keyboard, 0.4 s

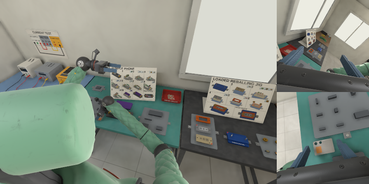R -350 872 710, -52 84 15, 29 0 96, 80. L -149 450 723, 99 12 -11, -6 -33 -94, 110. Base. Camera 916, -3 67 74, 100 4 0

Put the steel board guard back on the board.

R> a4 f7
